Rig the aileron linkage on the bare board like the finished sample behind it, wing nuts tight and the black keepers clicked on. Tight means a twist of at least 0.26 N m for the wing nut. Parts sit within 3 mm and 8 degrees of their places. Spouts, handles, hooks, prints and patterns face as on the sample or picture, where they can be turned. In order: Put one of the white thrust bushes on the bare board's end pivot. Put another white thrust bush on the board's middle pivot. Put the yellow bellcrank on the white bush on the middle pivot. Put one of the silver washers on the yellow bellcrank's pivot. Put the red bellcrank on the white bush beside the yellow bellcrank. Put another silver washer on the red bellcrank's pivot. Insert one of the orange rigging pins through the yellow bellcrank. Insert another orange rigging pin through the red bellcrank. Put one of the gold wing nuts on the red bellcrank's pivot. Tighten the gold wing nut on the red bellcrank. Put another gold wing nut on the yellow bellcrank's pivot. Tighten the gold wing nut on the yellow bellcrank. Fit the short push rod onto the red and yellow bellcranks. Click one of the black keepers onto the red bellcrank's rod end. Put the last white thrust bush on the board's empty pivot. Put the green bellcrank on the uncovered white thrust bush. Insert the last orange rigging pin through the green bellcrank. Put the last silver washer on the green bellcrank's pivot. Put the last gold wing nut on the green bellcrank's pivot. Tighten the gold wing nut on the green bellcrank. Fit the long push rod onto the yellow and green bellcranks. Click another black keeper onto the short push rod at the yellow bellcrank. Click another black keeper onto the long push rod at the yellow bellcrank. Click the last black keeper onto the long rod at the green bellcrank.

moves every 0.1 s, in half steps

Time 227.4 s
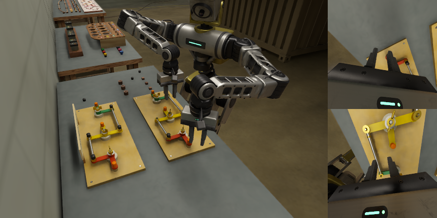C535 R505640473500600500408500461029e456564522 L526635392500600500406500534028e591593421

R397500521
R390500522
R390500522e454504569
R392502523
R392500523
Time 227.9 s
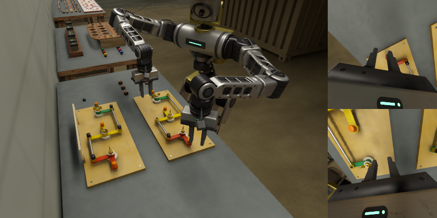C535 R473640479500600500408500461029e442566540 L526635392500600500406500534028e591593421

R390500522
R390500522
R391500521
R391500521
R390500522
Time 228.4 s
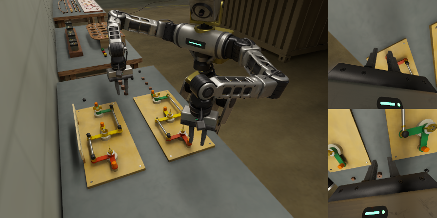C535 R444640485500600500408500461029e436571555 L526635392500600500406500534028e591593421

R390500522e492508529
R390500522
R391500521
R392506523
R393514521
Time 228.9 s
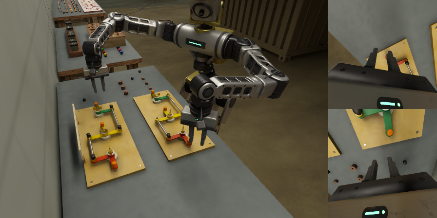C535 R414640491500600500408500461029e434575560 L526635392500600500406500534028e591593421

R397534521
R404550519
R418550515
R437536509
R464520504
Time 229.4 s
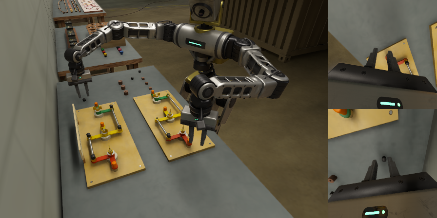C535 R393651496501600500408500461029e433584555 L526635392500600500406500534028e591593421

R485506501
hold
hold
hold
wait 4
R503512503
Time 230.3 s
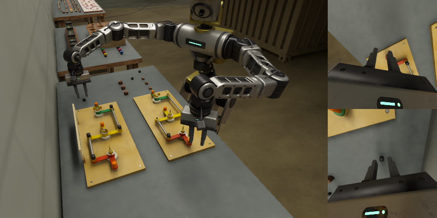C535 R392651496500600500408500461029e433584554 L526635392500600500406500534028e591593421

R504524506
R502530505
R499526502
R500516500
hold
